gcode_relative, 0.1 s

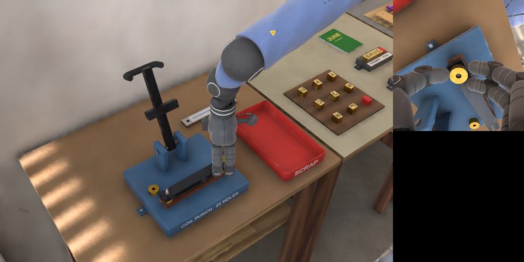R 597 87 885, -1 0 -100, -85 53 1, 28, tips 0 -26 158, 15 24 160, -15 25 160. Camera -11 579 1779, 58 -40 -71, -57 -82 -1

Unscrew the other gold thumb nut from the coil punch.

G91 G1 X0.0 Y0.0 Z0.0 A-0.1 B0.0 C-10.8 S17.6
